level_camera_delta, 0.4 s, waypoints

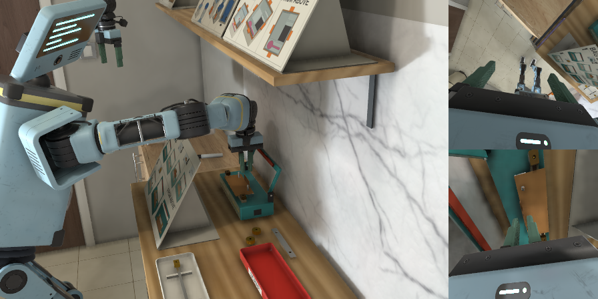R 40 676 1479, 0 100 0, -97 0 -25, 16. L -443 343 1774, 0 100 0, 67 0 -75, 110. Base. Camera 799, -2 38 93, 100 5 0

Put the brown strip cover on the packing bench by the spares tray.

R500540499500501500500 L500500500 B500500500
